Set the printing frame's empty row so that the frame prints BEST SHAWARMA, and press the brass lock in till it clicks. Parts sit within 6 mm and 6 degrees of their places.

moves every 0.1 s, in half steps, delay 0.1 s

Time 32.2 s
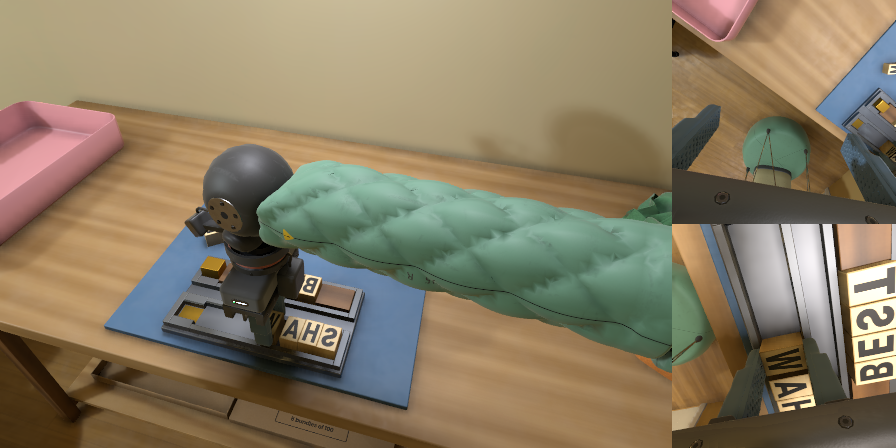C541 R481617333500600500526500597035e590544271 L392547355500600500599500516110e294497275

hold
hold
hold
R500498500500500500512
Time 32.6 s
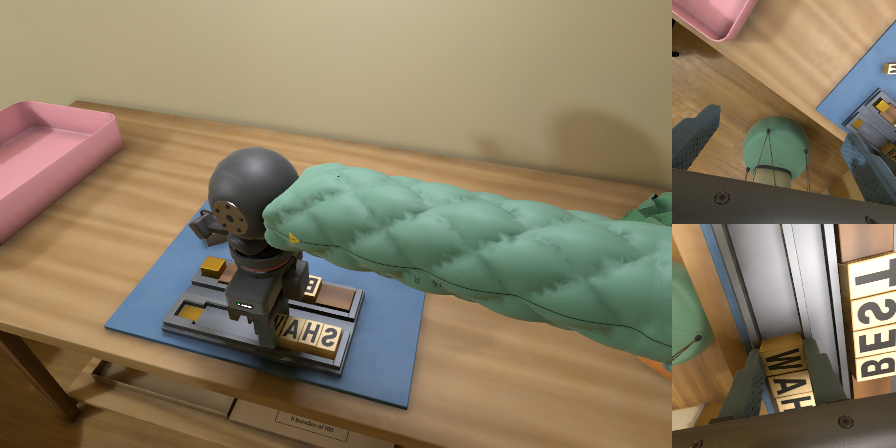C541 R482617332500600500526500597035e591544270 L392547355500600500599500516110e294497275

hold
R500496498
hold
R499490496
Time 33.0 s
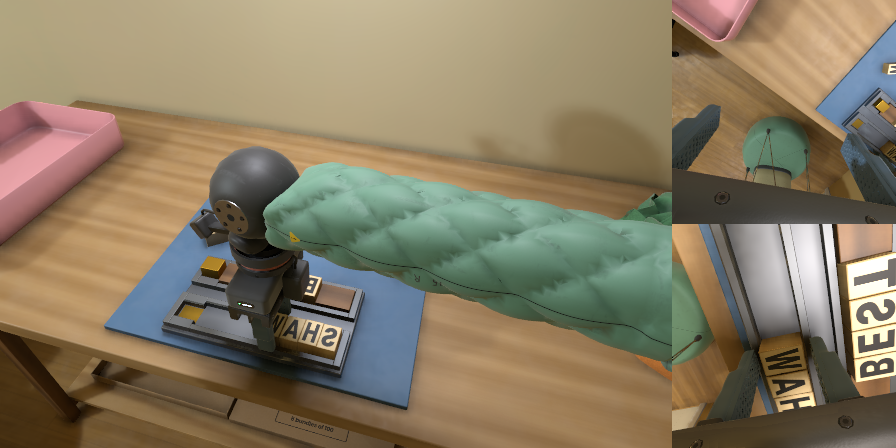C541 R482617333500600500526500597047e591544270 L392547355500600500599500516110e294497275

R500480498
R500466502500502500500
R503458506500506500500
R511462523500516500507
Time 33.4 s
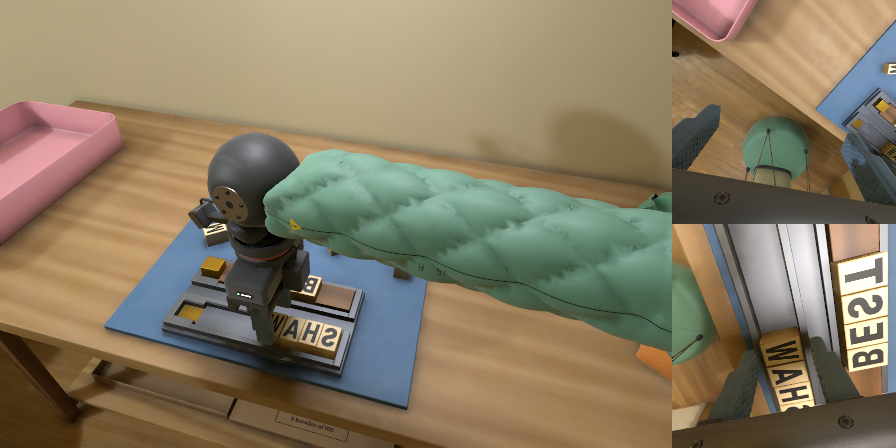C541 R483612333500600500527500596047e592543271 L392547355500600500599500516110e294497275

R524472551500532500500
R536484578500546500500
R542494593500556500500
R547500598502560500500
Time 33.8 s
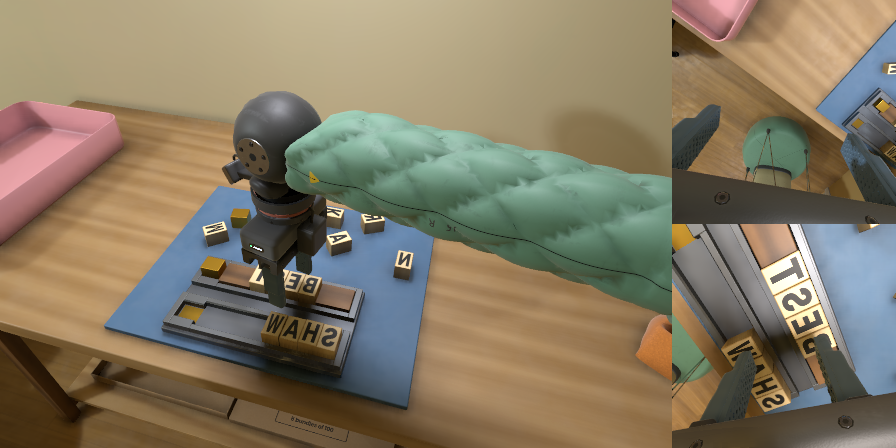C541 R487608343500600500546501589054e592541272 L392547355500600500599500516110e294497275

R549502602502562500500
R549506600500562500500
R544510593500558500500
R535510576502548498500
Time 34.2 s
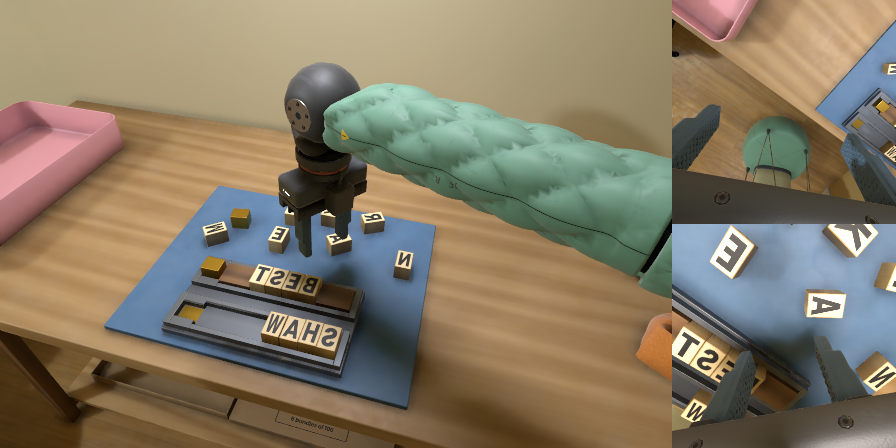C541 R498609367499600499583501556054e588542276 L392547355500600500599500516110e294497275

R524506551502532498500
R511502523502516500500
R505498507502506500500
hold
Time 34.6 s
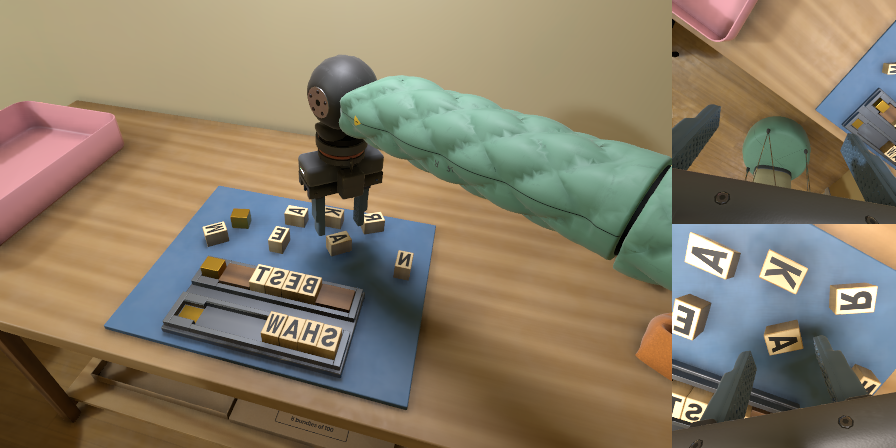C541 R503611376499600500593501538054e584544278 L392547355500600500599500515110e294497275

hold
hold
R498506498
R496516499
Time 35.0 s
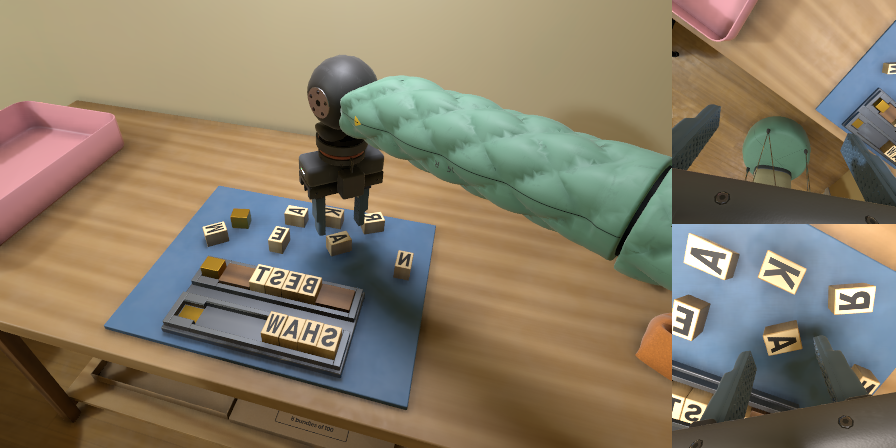C541 R503611377500600500593500538054e584544278 L392547355500600500599500516110e294497275

R495528497
R497534496
R499528496
R500518498
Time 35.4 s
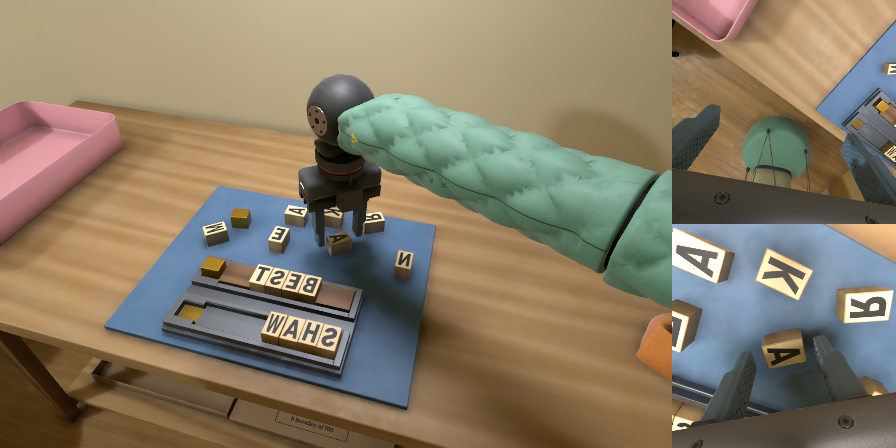C541 R503618376500600500593500538054e582545278 L392547355500600500599500516110e294497275

R498506498
hold
hold
R500496498500500500471
hold
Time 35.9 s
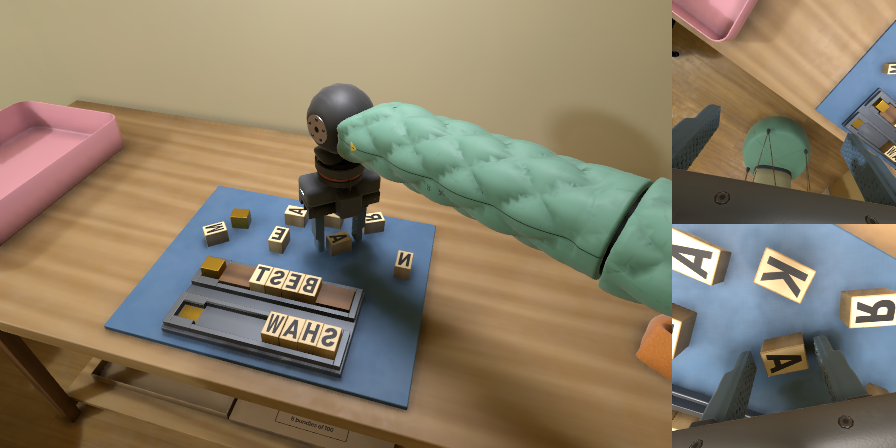C541 R503620376500600500592500538054e581546278 L392547355500600500599500516110e294497275

hold
hold
R499490496
R499480496
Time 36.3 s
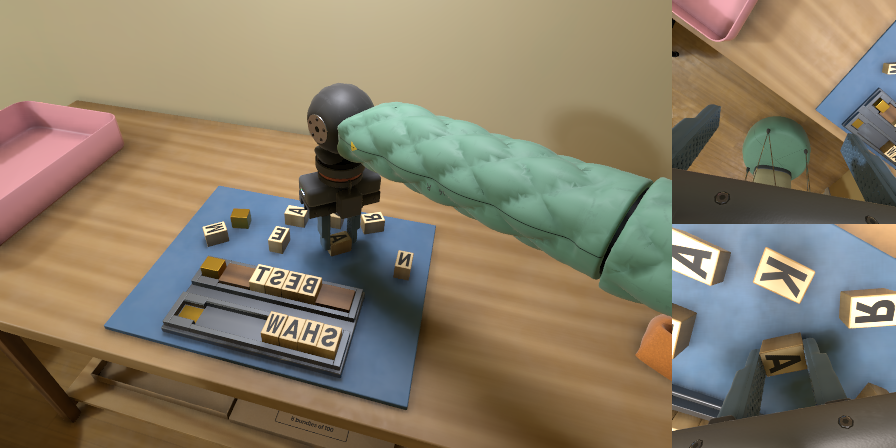C541 R503620376500600500592500538035e581546278 L392547355500600500599500516110e294497275

R498462498
R498442498
R498440498
R498452498
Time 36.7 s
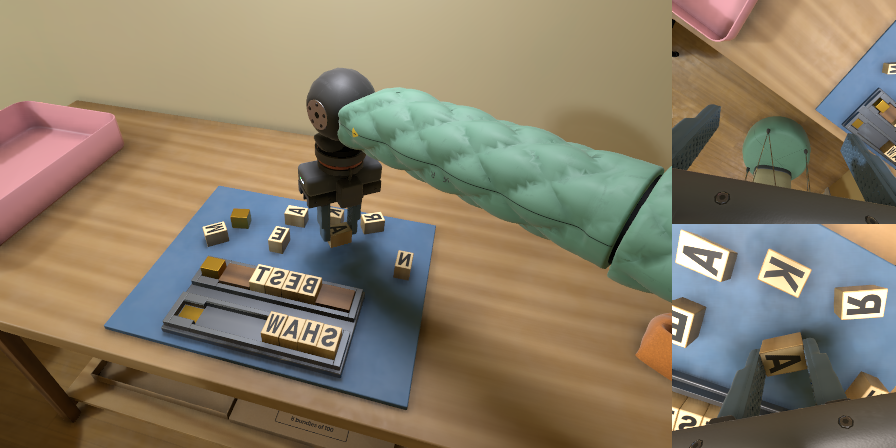C541 R503613376500600500592500538035e583544278 L392547355500600500599500516110e294497275

R500472498
R500484498
hold
hold
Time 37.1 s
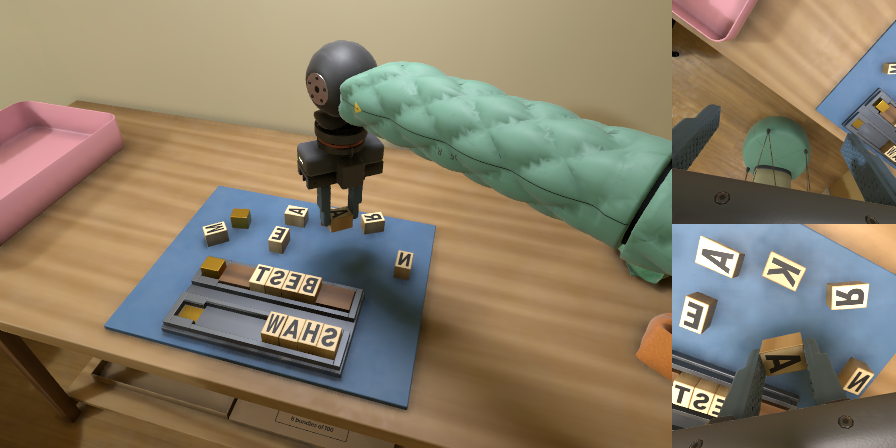C541 R503607376500600500592500538035e585542279 L392547355500600500599500516110e294497275

hold
R490496485500492500500
R479496469500482500500
R463498443500466500500
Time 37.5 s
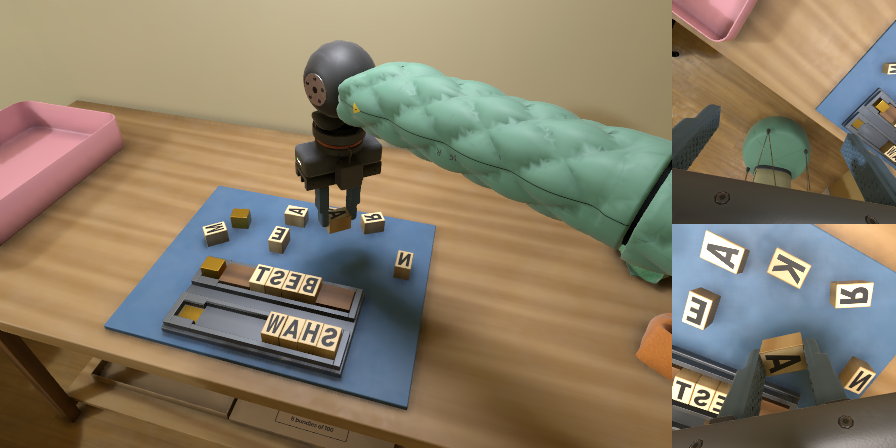C541 R501607375500600500591500542035e585542279 L392547355500600500599500516110e294497275

R448498421500452500500
R436498404500442500500
R433496399500438500500
R435496400500438500500
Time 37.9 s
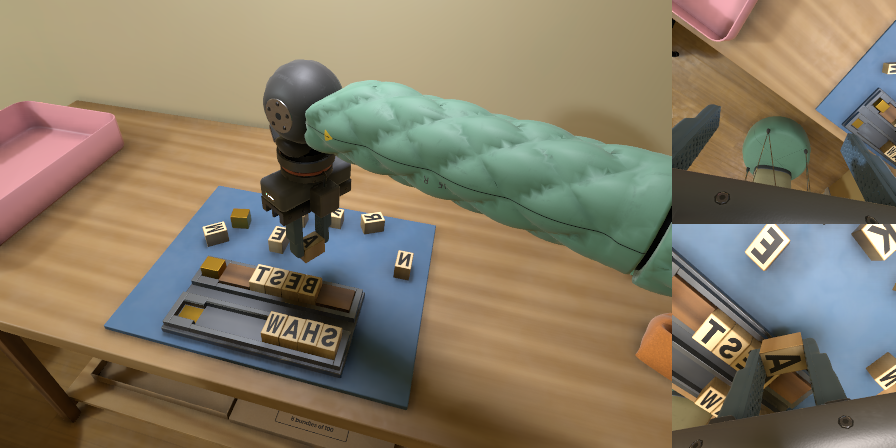C541 R491607358500600500571500571035e587542277 L392547355500600500599500516110e294497275

R435498402500440500500
R441498412498446500500
R451500426498456500500
R467508450498470500500
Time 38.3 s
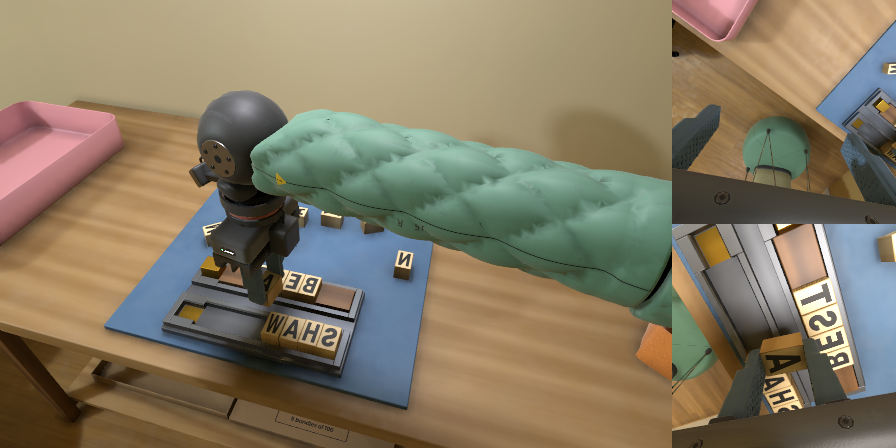C541 R478607339500600500537500593035e588542276 L392547355500600500599500516110e294497275

R482518472500484500500e484518500
R495524491500494500500e484518498
R499528496
R500528498
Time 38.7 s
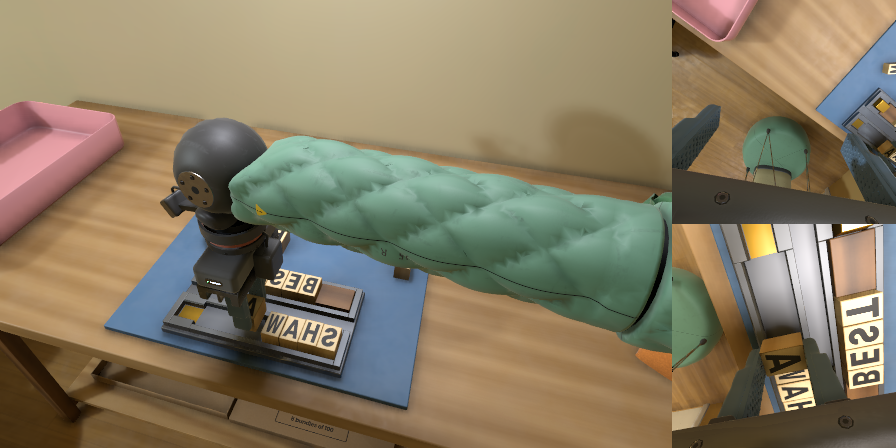C541 R475611334500600500526500597035e586544275 L392547355500600500599500516110e294497275

R500526498
R500518498
R504508497
R505502495
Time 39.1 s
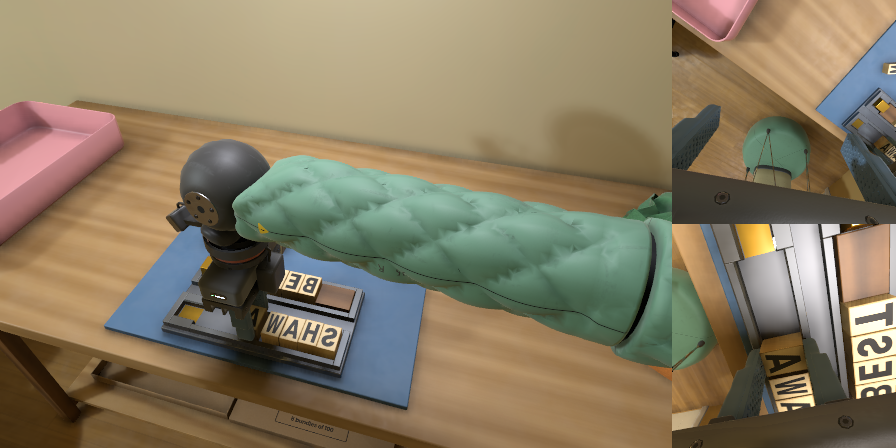C541 R475616334500600500526500597035e585546274 L392547355500600500599500516110e294497275

R507500495
R506498497
hold
hold
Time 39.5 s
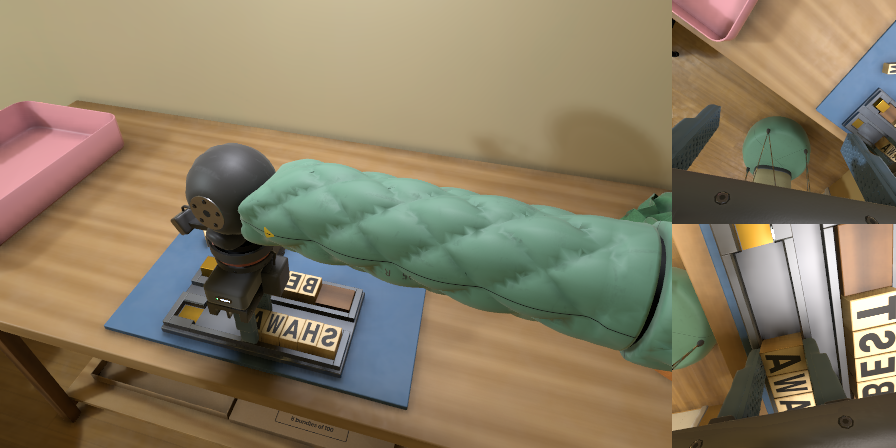C541 R477617334500600500526500597035e586546273 L392547355500600500599500516110e294497275

hold
R500496498500500500512
hold
hold
hold
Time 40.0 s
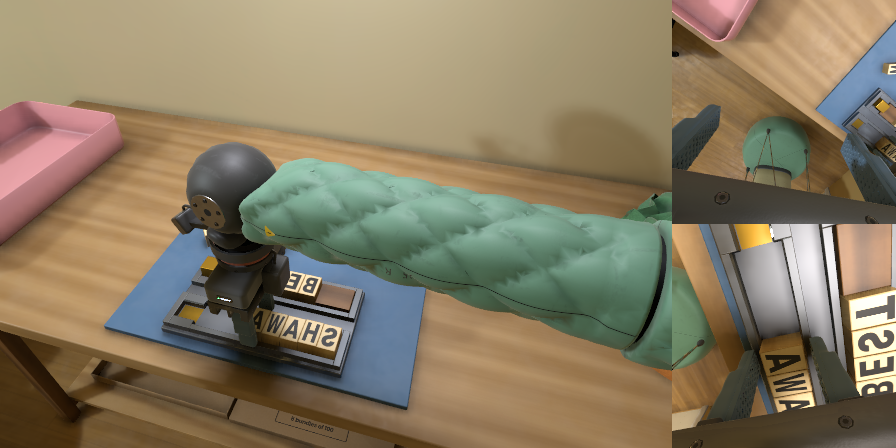C541 R477617334500600500526500597047e587545273 L392547355500600500599500516110e294497275

hold
R498488498
R500476498
R502464502500502500500
R507458505500504500507
R520464525500516500500
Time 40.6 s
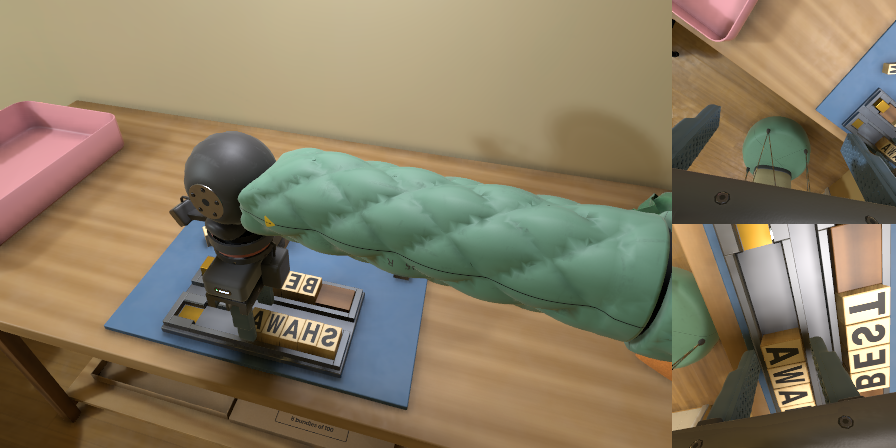C541 R477613334500600500527500596047e587544274 L392547355500600500599500516110e294497275

R535474547500528500500
R550488569500538500500
R560494580500546500500
R567498587502550500500
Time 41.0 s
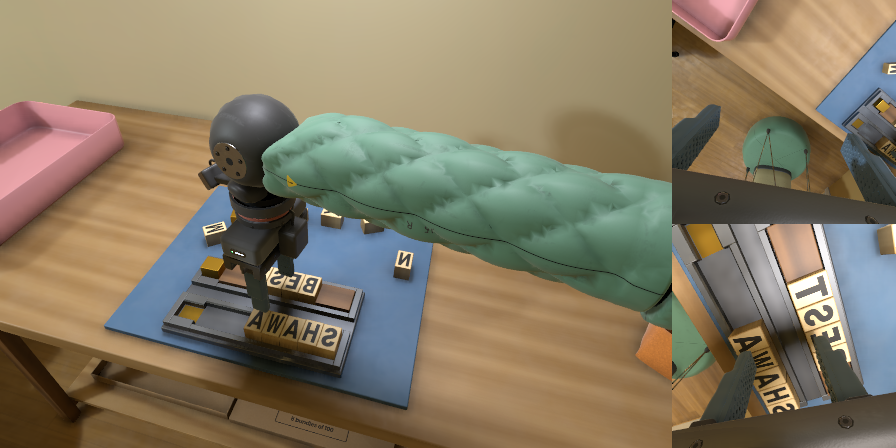C541 R482608341500600500540501592054e589541275 L392547355500600500599500516110e294497275

R567496587502550500500
R565496586500548500500
R566496590500550498500
R563500586502550498500
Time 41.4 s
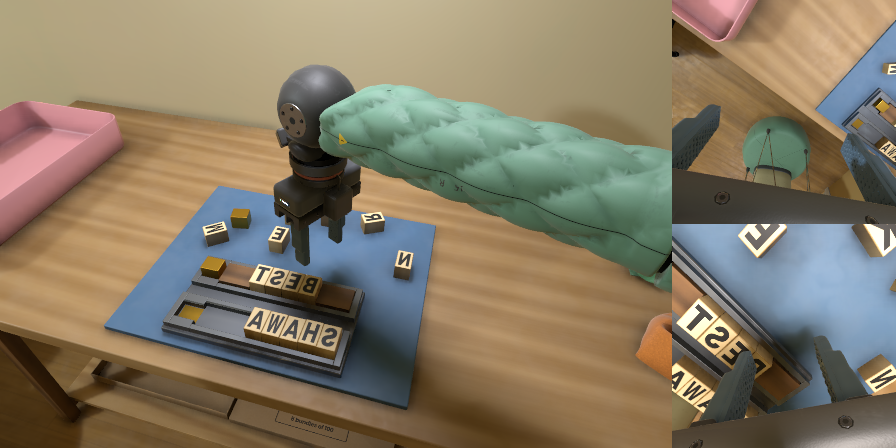C541 R498608363499600499573501569054e590540276 L392547355500600500599500516110e294497275

R563504586502550500500
R562508580502548500500
R557508575502544500500
R540508553502530498500
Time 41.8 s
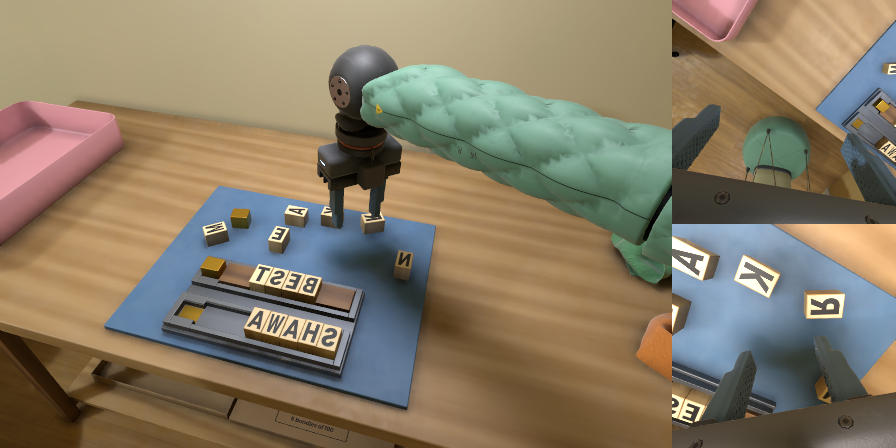C541 R511609381499600500592501539054e587540279 L392547355500600500599500516110e294497275

R522504529502518498500
R508500511
R502496502500502500500
hold
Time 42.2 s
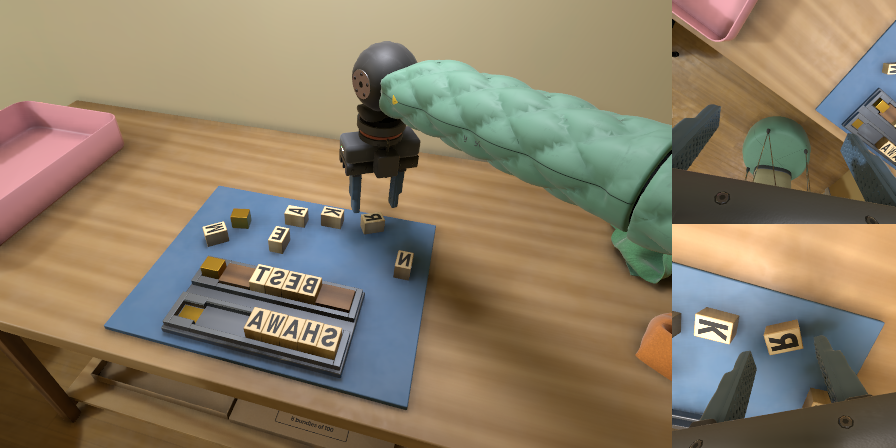C541 R517611389500600500597500523054e584540281 L392547355500600500599500515110e294497275

hold
R498506498
R498518498
R498530498
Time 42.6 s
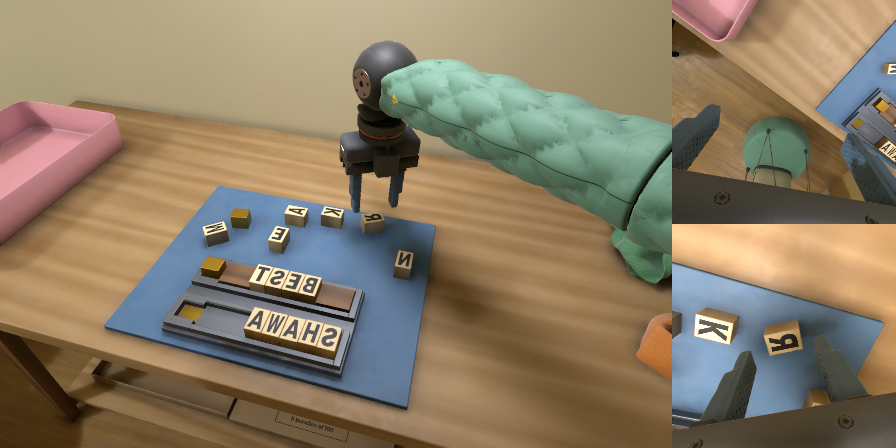C541 R517612389500600500597500524054e584540282 L392547355500600500599500516110e294497275

R500534498
R497528496e472522504
R497518496
hold
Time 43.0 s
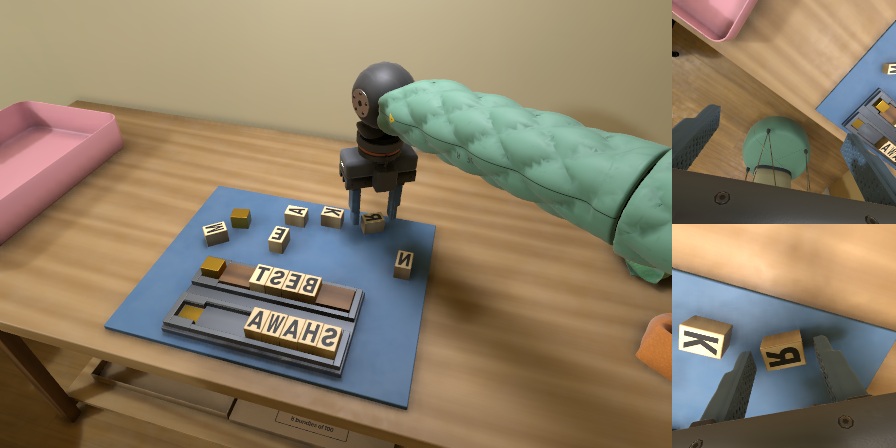C541 R517619389500600500597500524054e582543281 L392547355500600500599500516110e294497275

hold
R500496498502500500471
hold
hold
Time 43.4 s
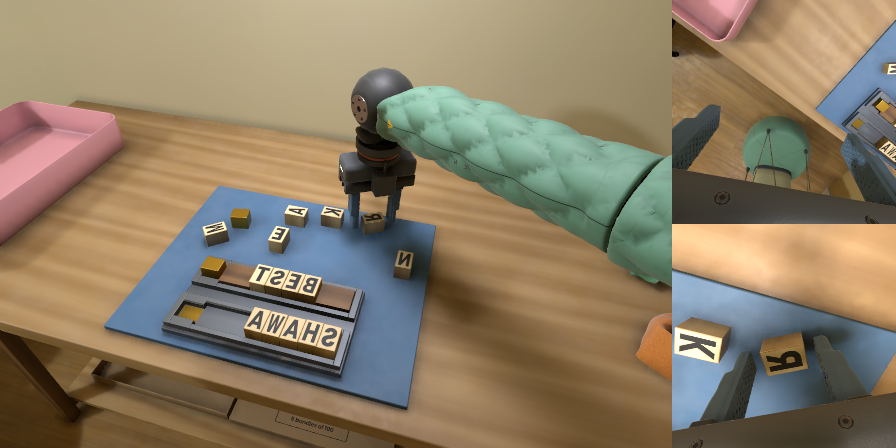C541 R517620389500600500597500524054e581544281 L392547355500600500599500516110e294497275

hold
hold
hold
R498494498
R498484498
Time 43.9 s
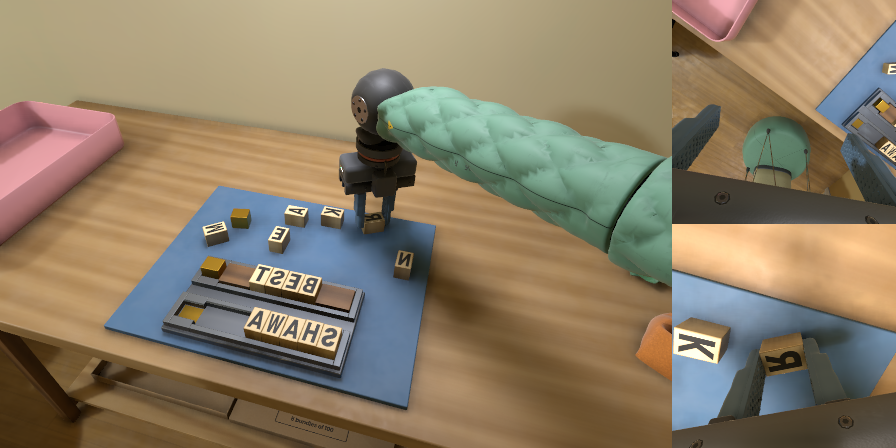C541 R517620389500600500597500524035e581544281 L392547355500600500599500516110e294497275

R500472498
R500452498
R498438498
R498442498
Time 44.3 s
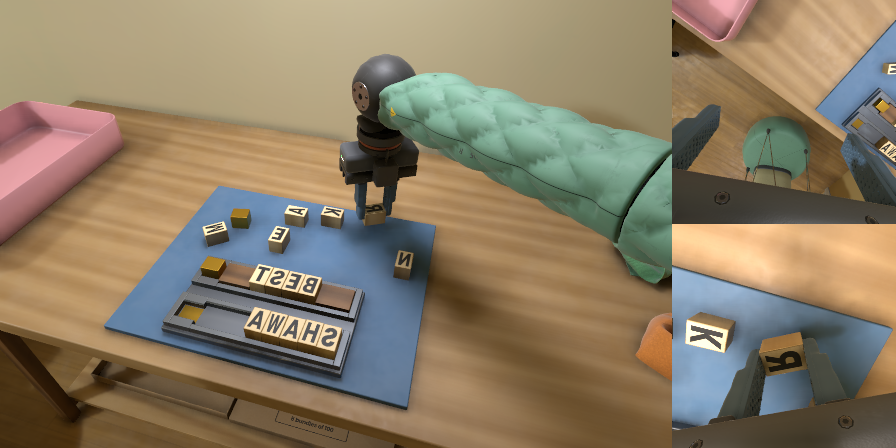C541 R517613389500600500597500524035e583542281 L392547355500600500599500516110e294497275

R499462496
R499480496
hold
hold
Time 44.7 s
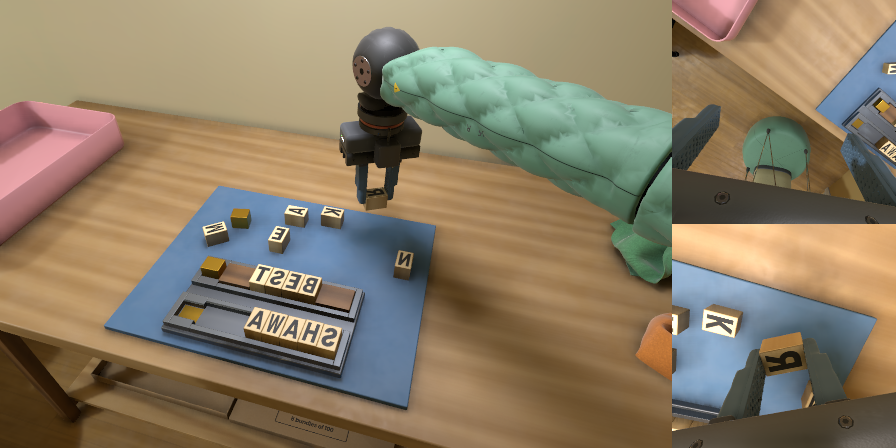C541 R517607389500600500597500524035e585539281 L392547355500600500599500516110e294497275

R488496488500494500500
R476496473500486500500
R456496450500474500500
R437496430500462500500
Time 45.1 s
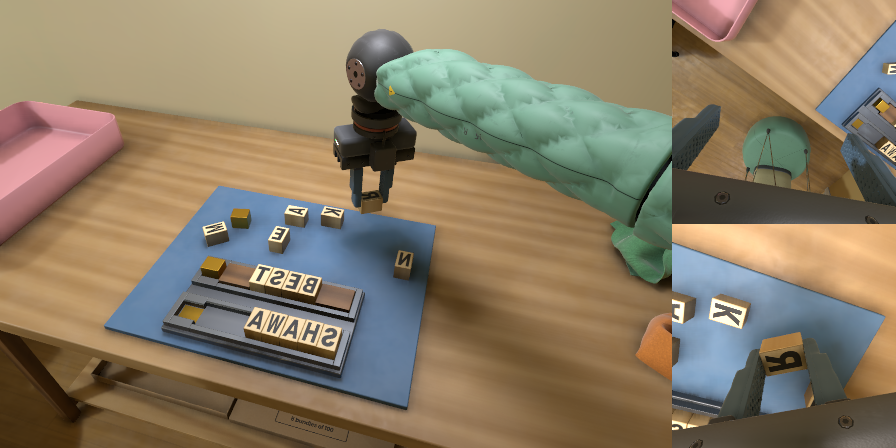C541 R514607386500600500595500530035e585540281 L392547355500600500599500516110e294497275

R425498418500454500500
R423496412500450500500
R423496412498450500500
R423496414498452500500
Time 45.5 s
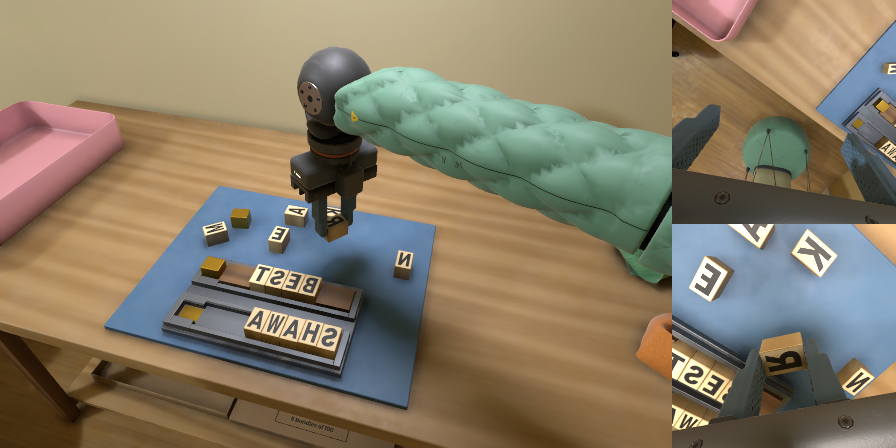C541 R499607369500600501580500560035e587540278 L392547355500600500599500516110e294497275

R423498414500452500500
R423498414500450500500
R421498412498450500500
R425496416498454500500
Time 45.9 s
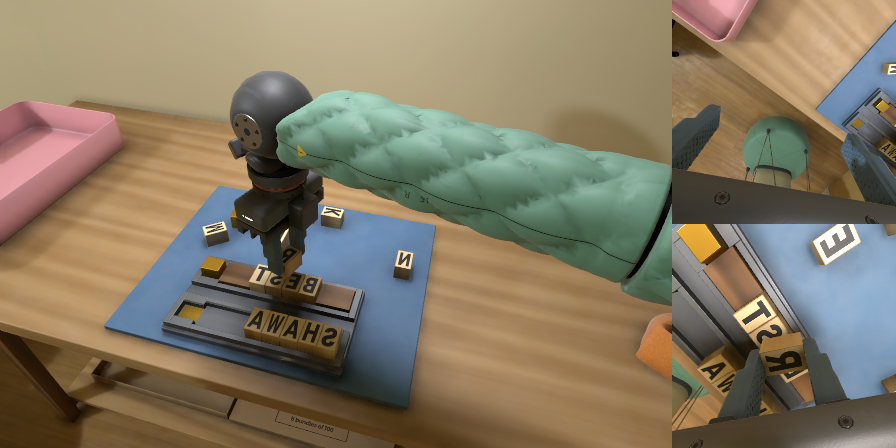C541 R483607351500600500554500584035e587542278 L392547355500600500599500516110e294497275

R433498425500458500500
R447500441500466500500e473520506
R466510462500480500500
R483520480500490500500
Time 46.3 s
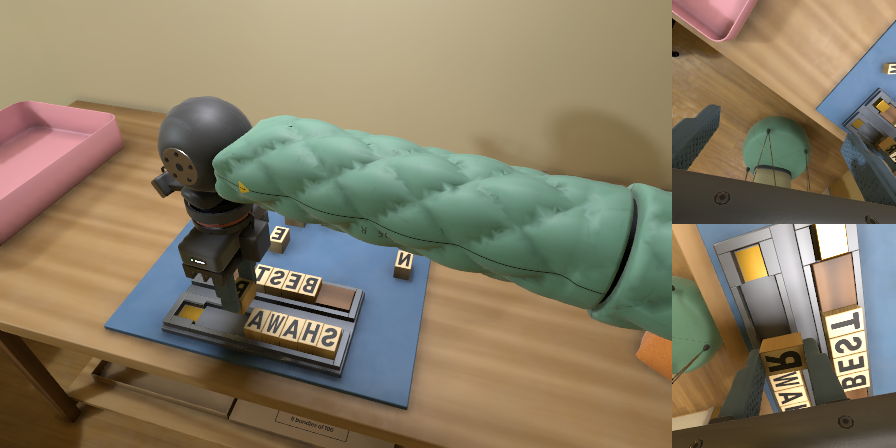C541 R470607337500600500529500596035e583544279 L392547355500600500599500516110e294497275

R495526493
R499528496
R500528498
R500524498
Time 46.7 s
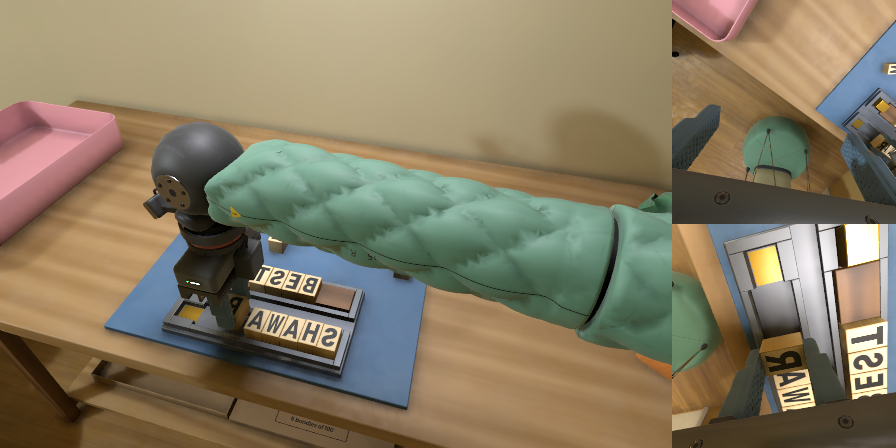C541 R469612336500600500526500597035e581547278 L392547355500600500599500516110e294497275

R502514498
R506508497
R508502497
R508498497
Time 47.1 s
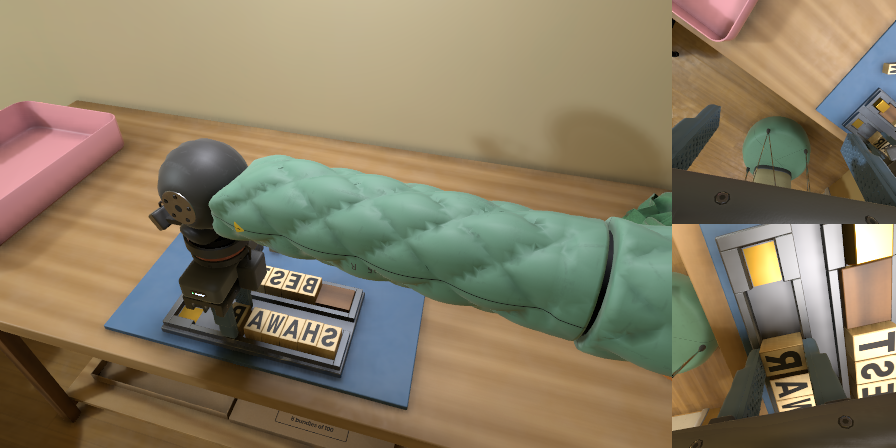C541 R470617336500600500526500597035e581548277 L392547355500600500599500516110e294497275

hold
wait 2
R500498498500500500512
hold
hold
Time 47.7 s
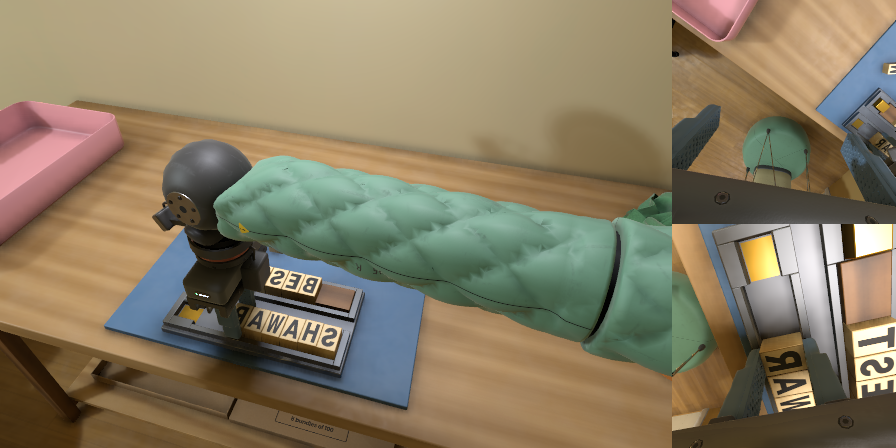C541 R471617336500600500526500596035e582547276 L392547355500600500599500516110e294497275

hold
hold
hold
R500490498
R500480498
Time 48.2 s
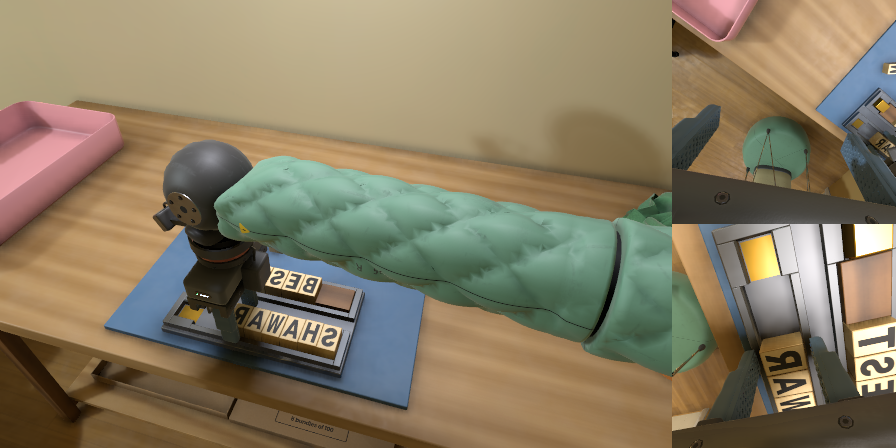C541 R471617336500600500526500596047e582547276 L392547355500600500599500516110e294497275

R498468498500498500500
R496460501500494500500
R494460513500480500507
R490472526500460500500
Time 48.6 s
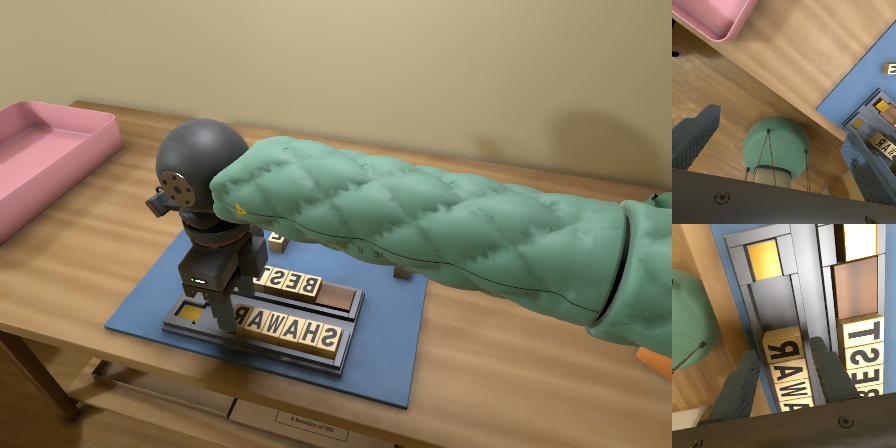C541 R470610336500600500523500597047e582546278 L392547355500600500599500516110e294497275

R482484541500440500500
R476492554500422500500
R474496558500414500500
R474496560500410500500
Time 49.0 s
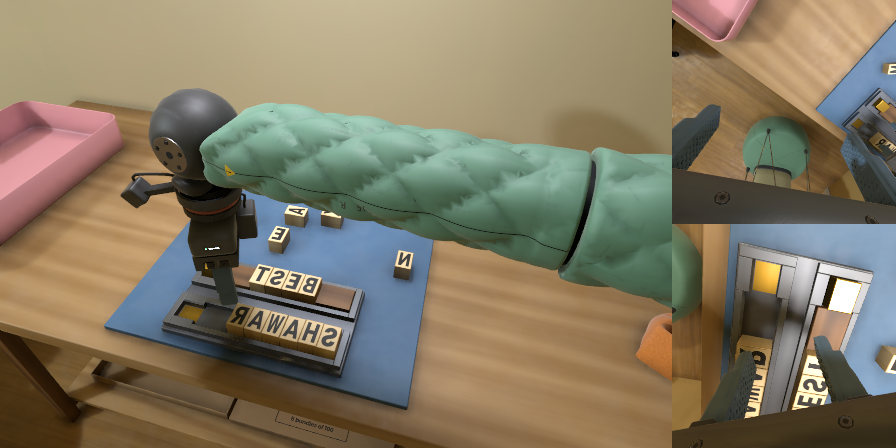C541 R466608346500600500476500597054e579540286 L392547355500600500599500516110e294497275

R474496560500408500500
R473496563500408500500
R475496562500408500500
R474496560500410500500
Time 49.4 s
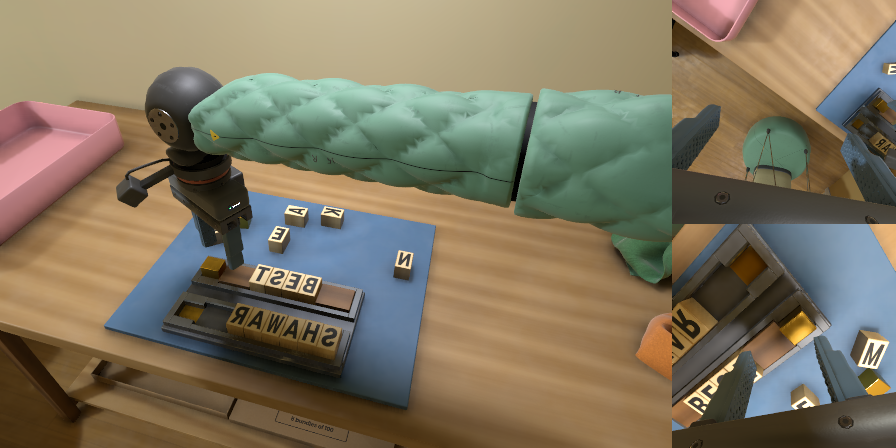C541 R461608359500600499422501562054e571533297 L392547355500600500599500516110e294497275

R474498560502408502500
R474502560500408502500e442484543
R476506560500410500500
R476508556502416500500
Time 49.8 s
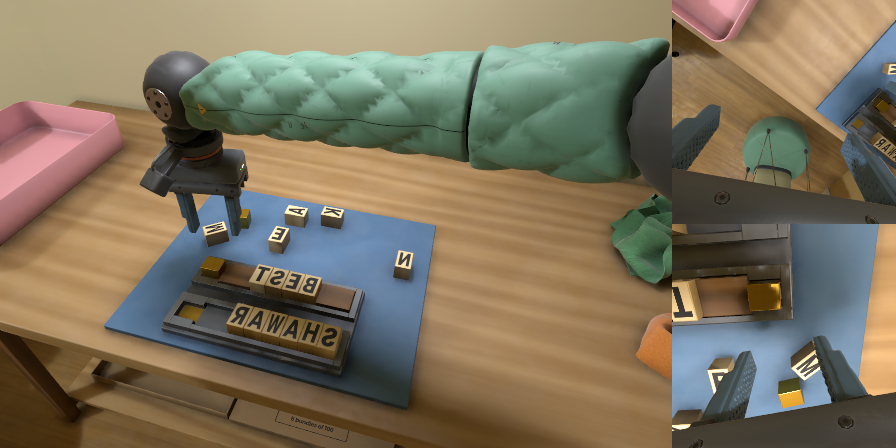C541 R455609372500600499400500501054e563528306 L392547355500600500599500516110e294497275

R482508543502436500500
R488504526500458500500
R496502513500476500500
hold
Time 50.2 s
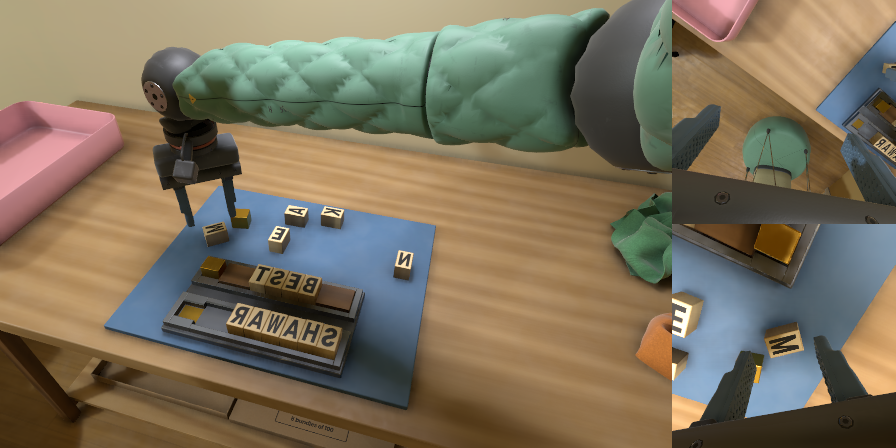C541 R452611381500600499408500461054e555524312 L392547355500600500599500515110e294497275

hold
hold
hold
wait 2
R502498498
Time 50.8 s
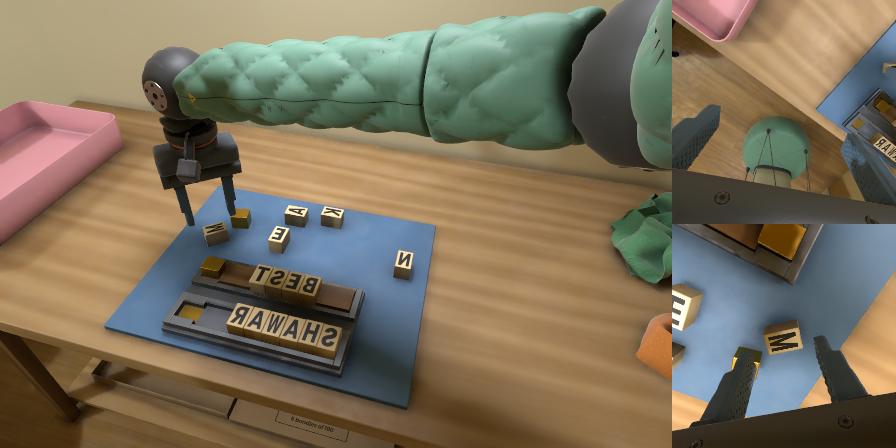C541 R452611381500600500409500459054e554524312 L392547355500600500599500516110e294497275

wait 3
R500506498
R500516498
R500528498
R502534498
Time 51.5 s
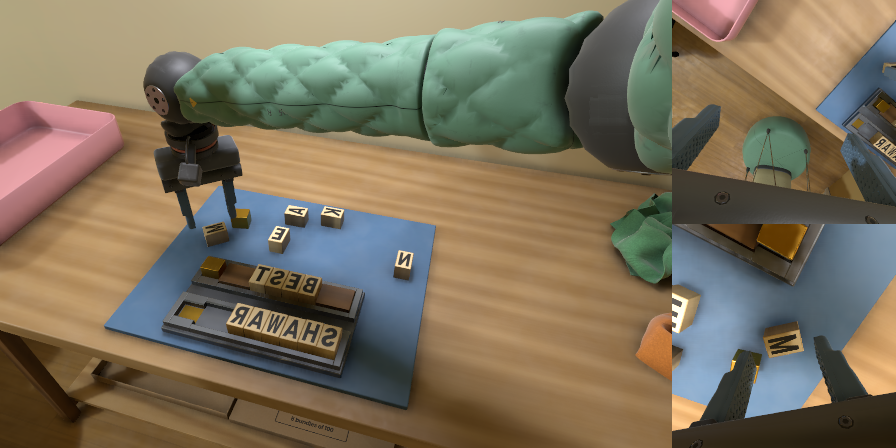C541 R452613381500600500409500459054e554525312 L392547355500600500599500516110e294497275

R502530498
R502520498
R502506498
hold
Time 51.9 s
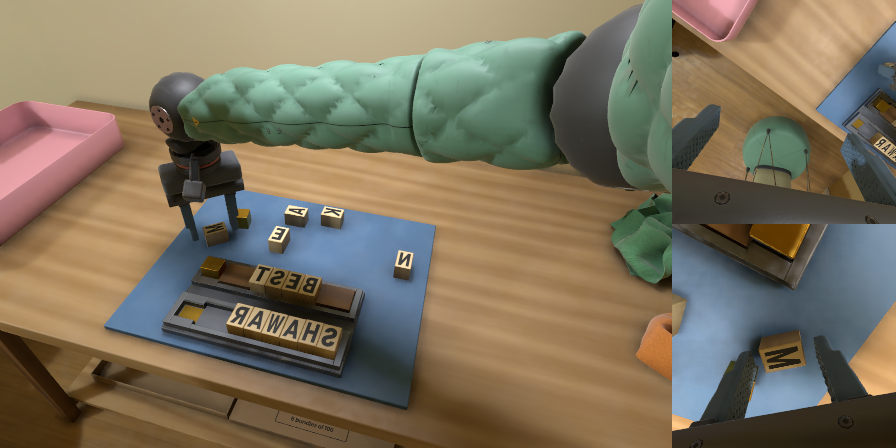C541 R452619381500600499409500459054e552527311 L392547355500600500599500516110e294497275

R502496498500500500471
hold
hold
hold
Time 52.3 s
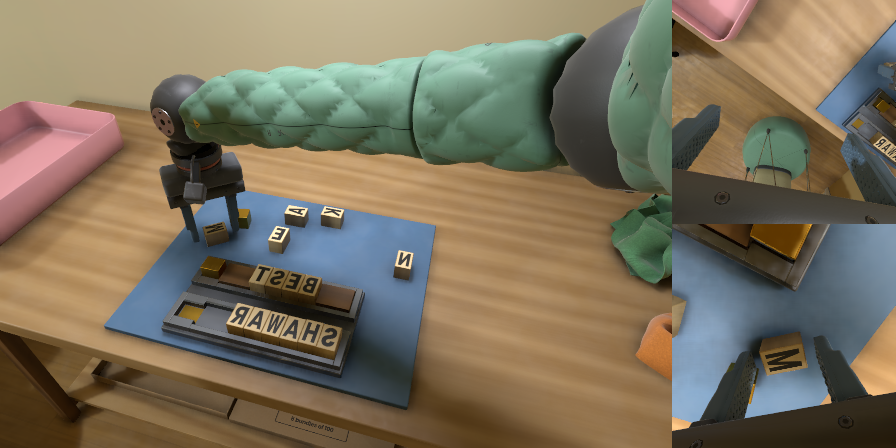C541 R452620381500600499409500459052e552528311 L392547355500600500599500516110e294497275

hold
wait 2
R500486498
R500472498
R502452498
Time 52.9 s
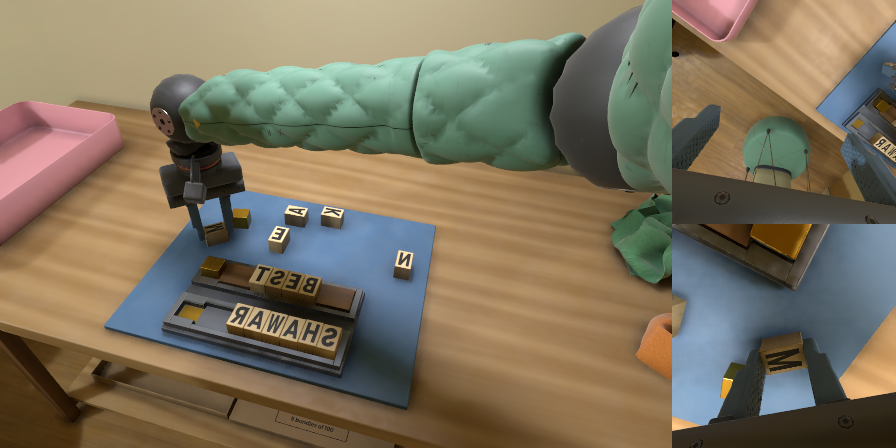C541 R452620381500600499409500459035e552527311 L392547355500600500599500516110e294497275

R502440498
R500444498
R498460498
R500480498
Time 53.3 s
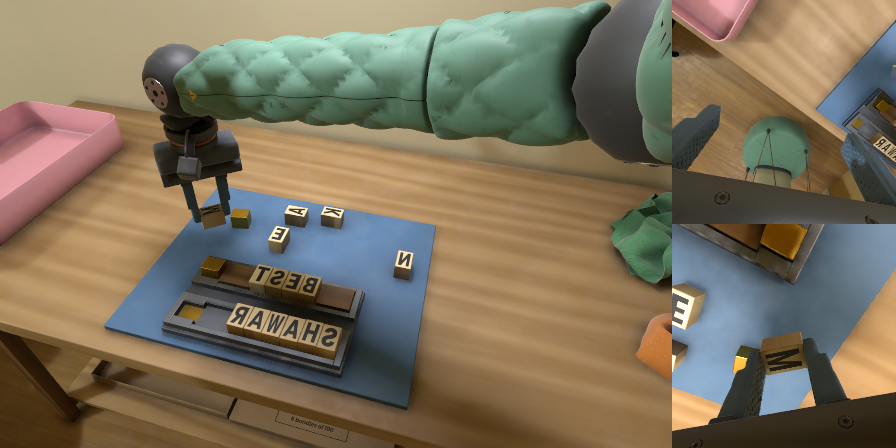C541 R452609381500600500409500459035e555523312 L392547355500600500599500516110e294497275

hold
hold
hold
R503496490502512500500
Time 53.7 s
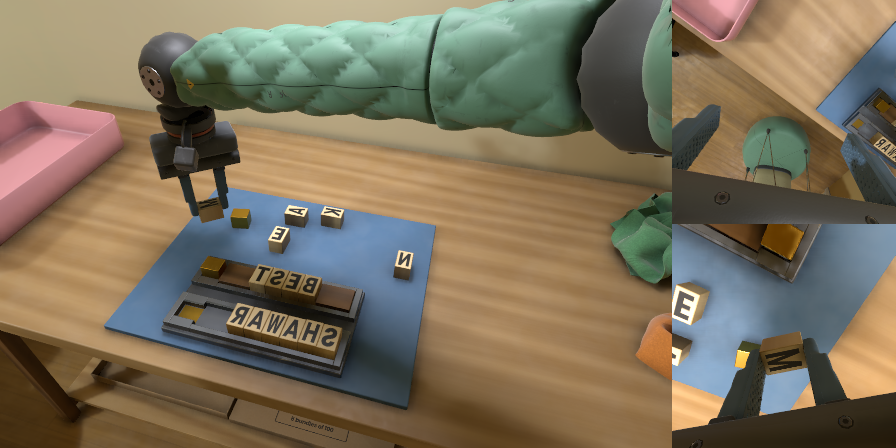C541 R452607381500600499409500459035e555522313 L392547355500600500599500516110e294497275

R505496479502526500500
R511498464500548500500e506526483
R515498449498570500500
R516498441500584500500
